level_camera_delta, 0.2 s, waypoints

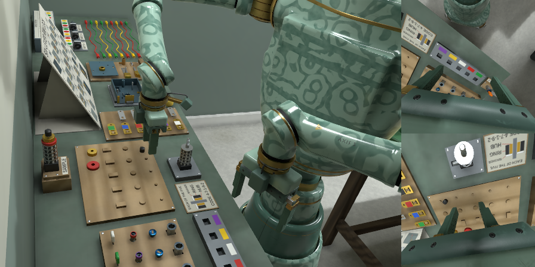R -49 600 804, 0 100 1, 36 1 -93, 48. L 203 543 547, 0 100 0, 69 0 -72, 110. Base. Camera 688, 8 56 82, 99 -15 0

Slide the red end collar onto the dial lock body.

R398523485500500501500 L500500500500499500500 B499500500
